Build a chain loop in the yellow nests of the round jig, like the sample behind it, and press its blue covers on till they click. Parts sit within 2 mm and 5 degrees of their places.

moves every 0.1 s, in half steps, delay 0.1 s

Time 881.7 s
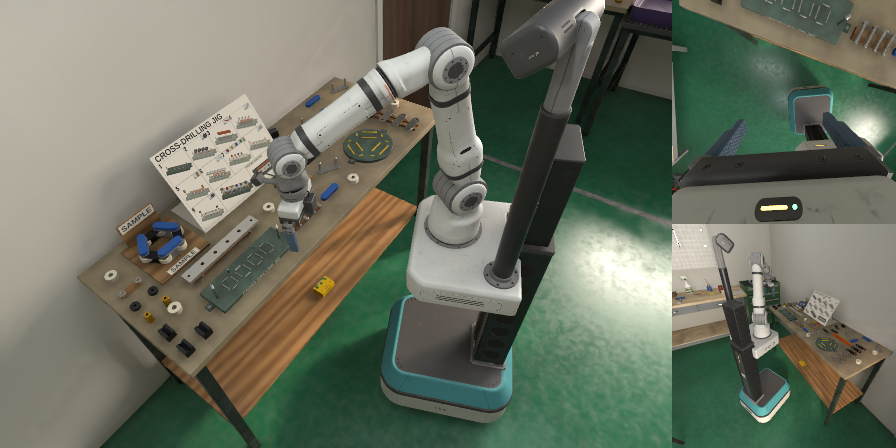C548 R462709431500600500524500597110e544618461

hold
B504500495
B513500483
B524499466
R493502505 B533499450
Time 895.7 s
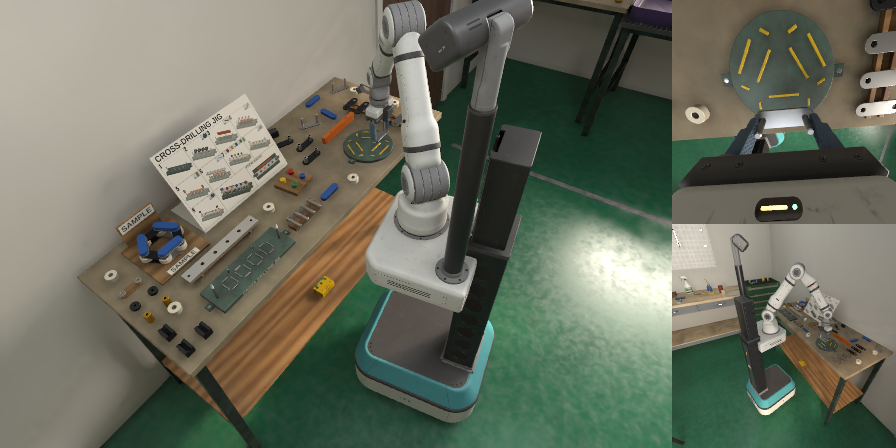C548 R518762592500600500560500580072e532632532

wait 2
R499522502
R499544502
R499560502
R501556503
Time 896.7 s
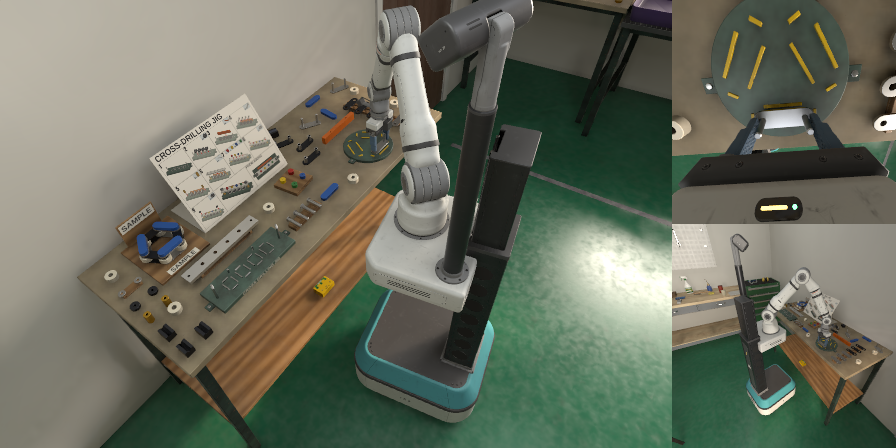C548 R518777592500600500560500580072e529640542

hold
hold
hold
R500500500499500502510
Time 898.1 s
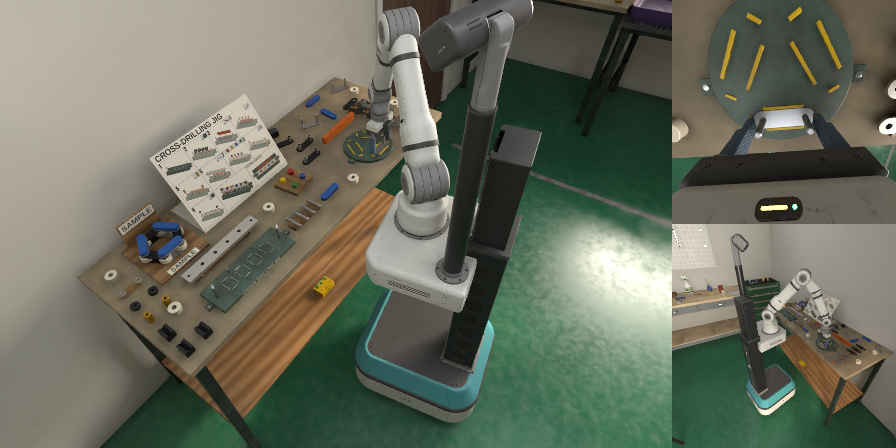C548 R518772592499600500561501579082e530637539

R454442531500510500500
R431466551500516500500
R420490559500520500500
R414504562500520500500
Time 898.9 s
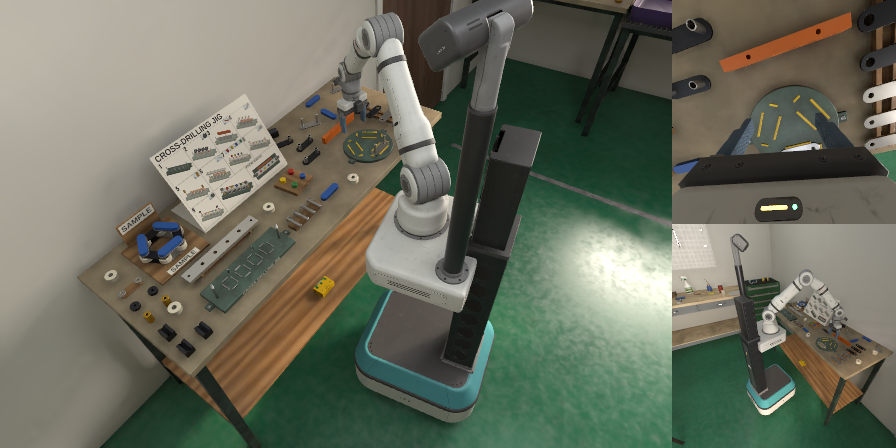C548 R490765612500600500577500564088e515648547

R414504562501520503500
R412504561502520501500
R412504561502520501500
R412504561500520500500
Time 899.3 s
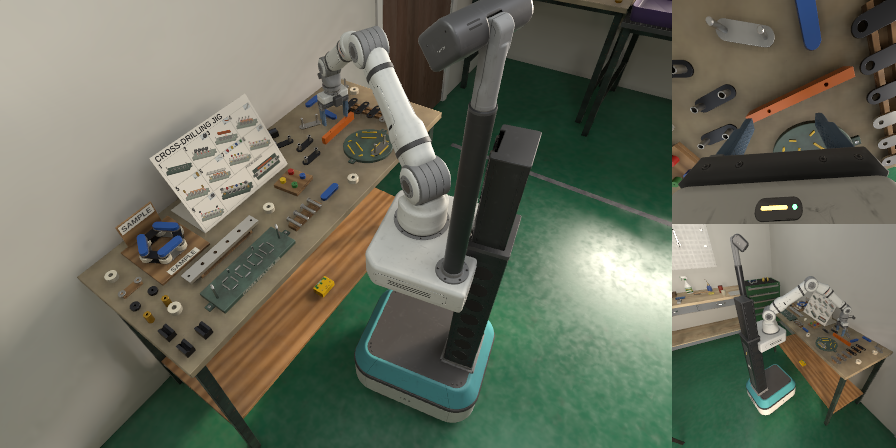C548 R472766625500600500586500551088e506662554

R416504561502520501500
R421502557502518501500
R431502551502516501500
R450502538502512501500
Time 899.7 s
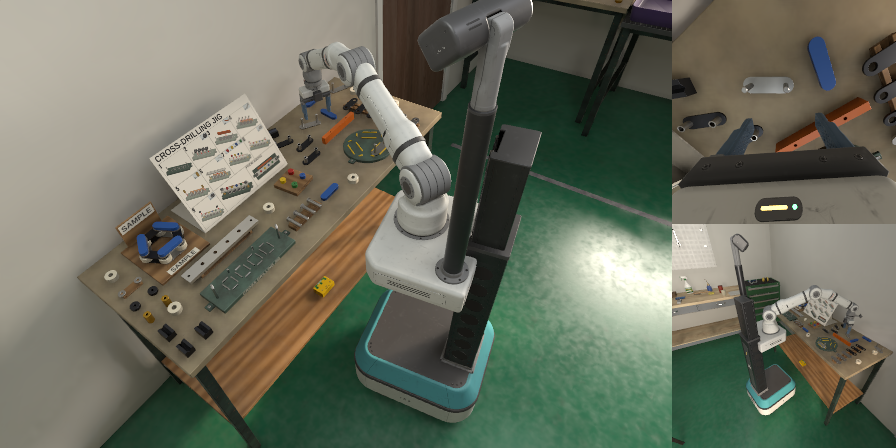C548 R455766637500600500592500539088e497682560

R469502523502508501500
R486500511
R496504505
R499506502
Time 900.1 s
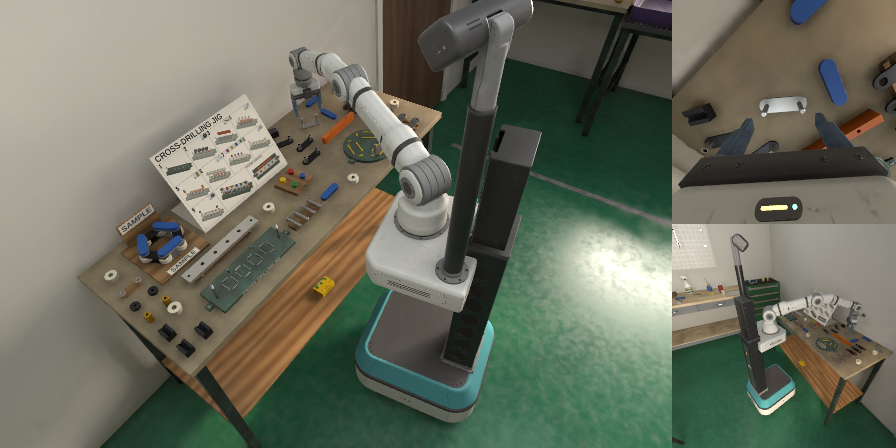C548 R449767641500600500594500534088e495690562

hold
hold
hold
R499518502
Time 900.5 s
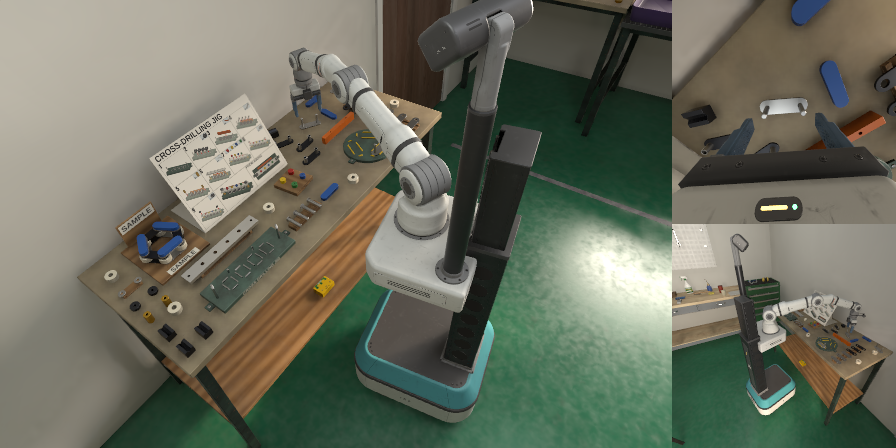C548 R449768641500600500594500535088e495690562

R497536501500502500500
R497548501
R499544502
R500538500
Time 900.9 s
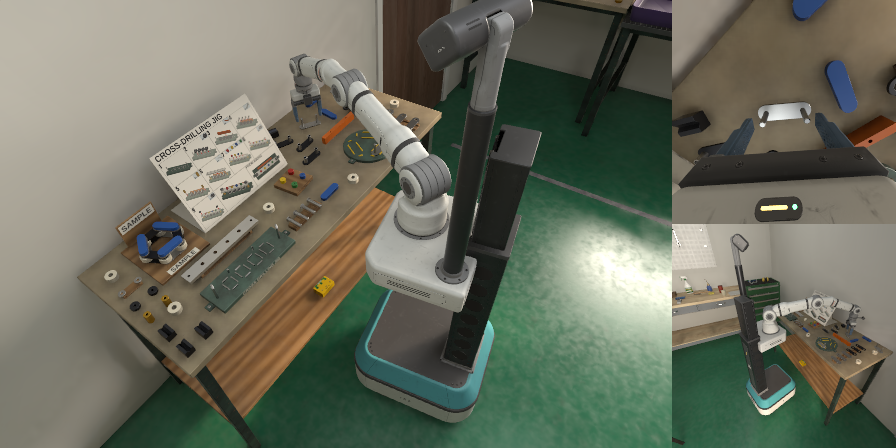C548 R448776641500600500594500534088e494695563

R500530500
R500516500
hold
R500498500
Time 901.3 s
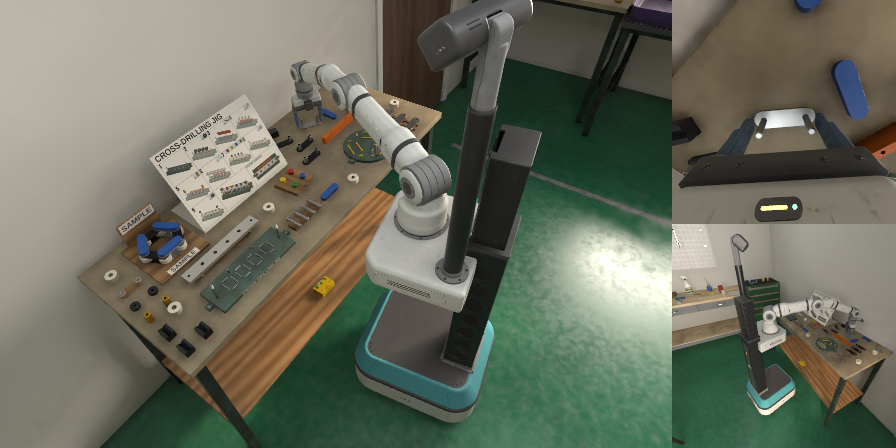C548 R448780642500600500594500534088e494697564

R501500498499500502475
R500500500
R502498501500500500500
hold
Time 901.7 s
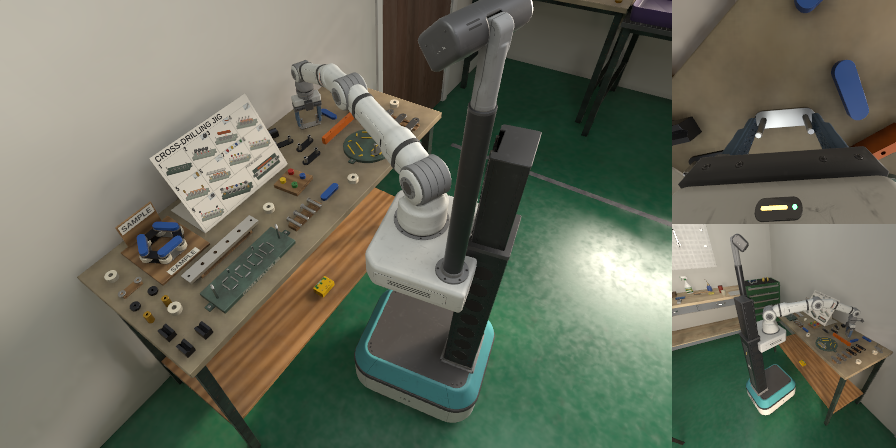C548 R448780642499600500594501534073e494697564

hold
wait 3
R500468500
R500434500
R504400495500494500500
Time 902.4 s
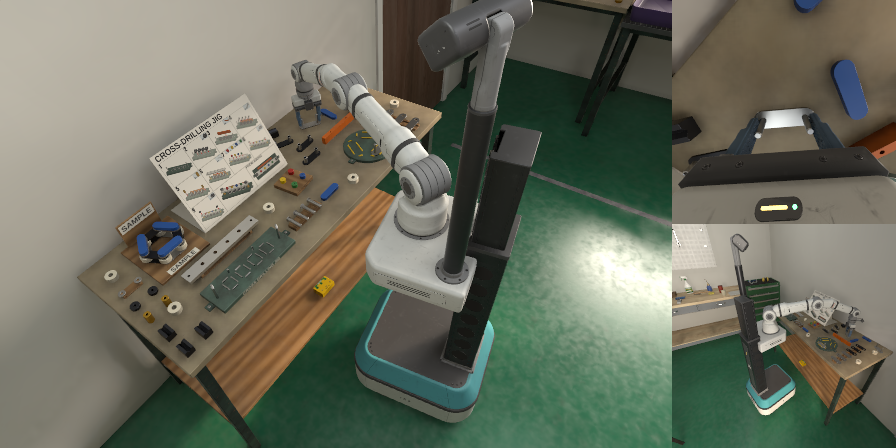C548 R448776642499600500594501534072e494694563

R513398486500488500500
R523422476500478500500
R535458466500468500500
R540486459498460499500
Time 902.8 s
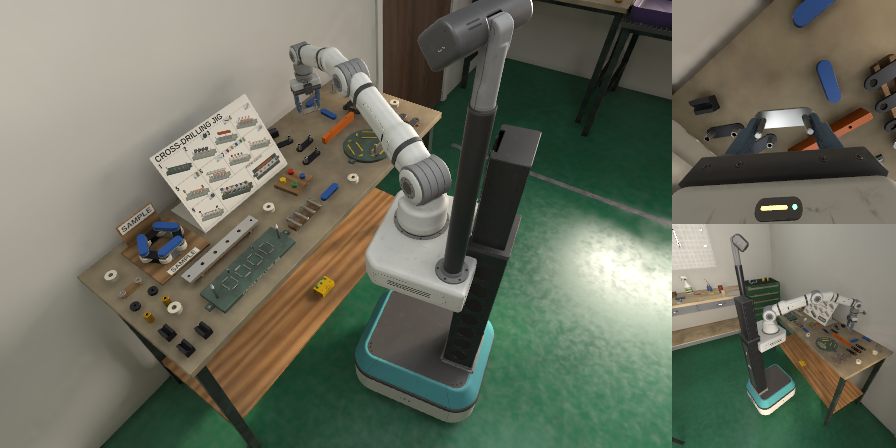C548 R453759637499600500588501547072e498677559

R540496459498460499500
R540500459500460500500
R539500461500460500500
R541500462500462500500
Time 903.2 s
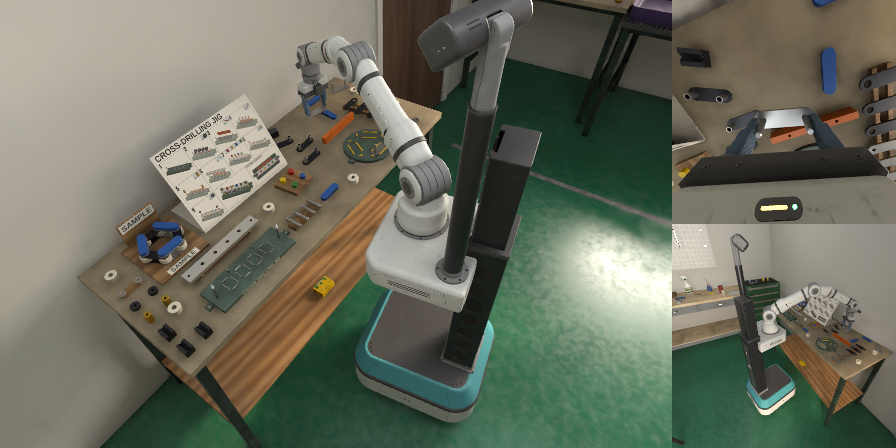C548 R460759630499600500573501568072e502664554

R539500461499462497500
R540500459501460498500
R540500459500460500500
R540500459500462500500
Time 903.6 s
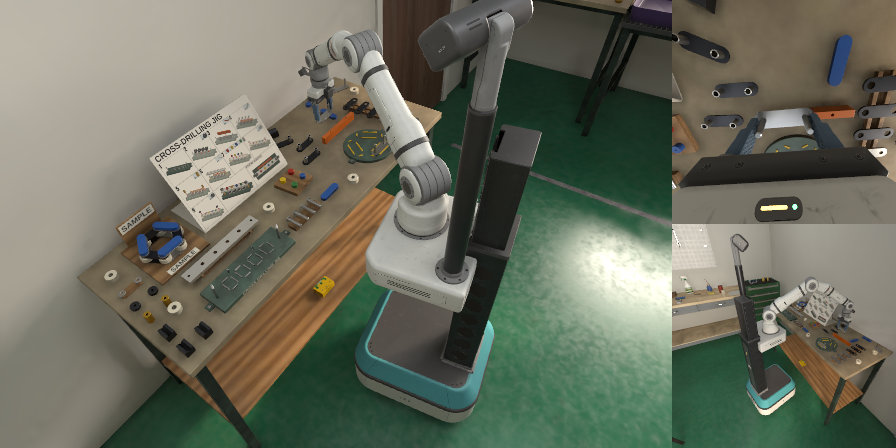C548 R469759621499600500548500588072e507654549

R539500461498462499500
R539502461498460499500
R539502461500460500500
R539500461500460500500
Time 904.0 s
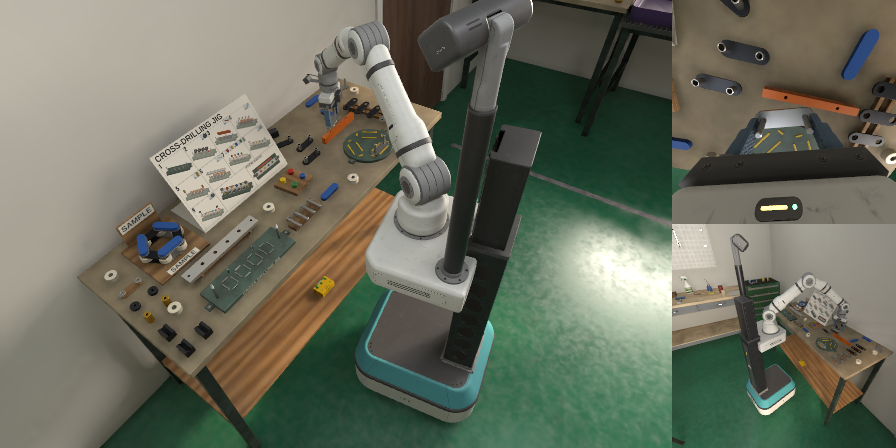C548 R477760613499600500522500598072e511648544

R540500459500462500500
R539500461500462500500
R539500461500460500500
R539500461498460499500
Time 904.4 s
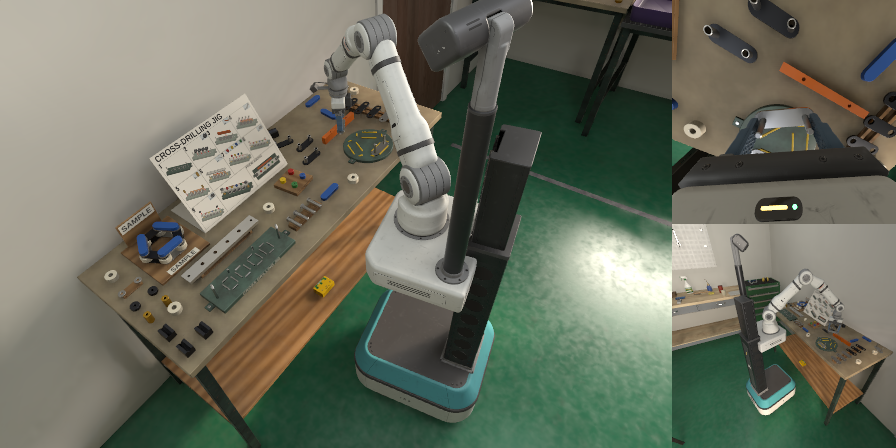C548 R485760605499600500493500600072e515642540

R539502461498462499500
R536500462500464500500
R532500467501468498500
R523498476501476498500
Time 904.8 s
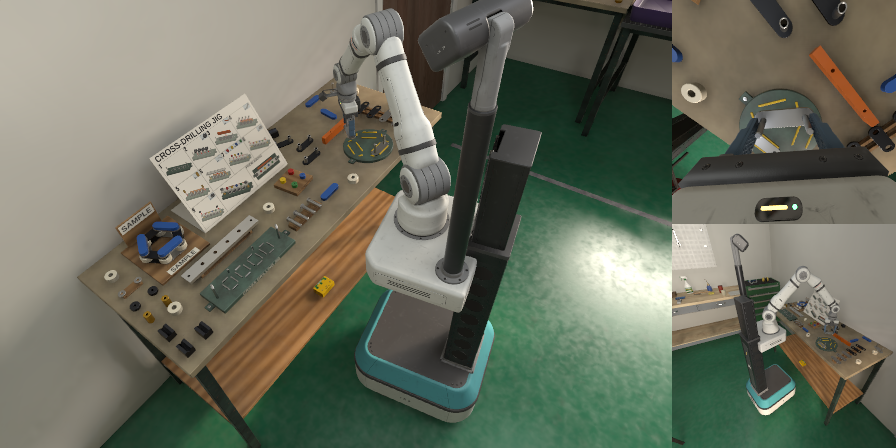C548 R493760597499600500468500595072e519637535

R514502485500486500500
R507504495500494500500
R504506497
R500504500
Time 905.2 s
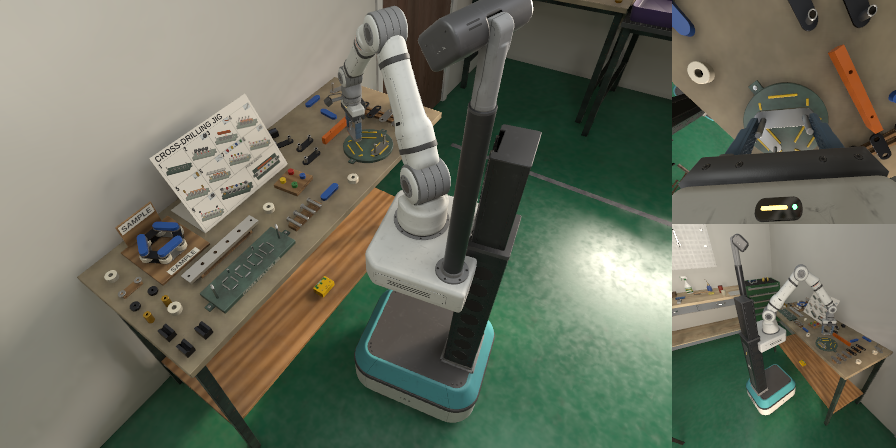C548 R495761595500600500462500592072e520636535

R500502500
hold
hold
hold
R500520500
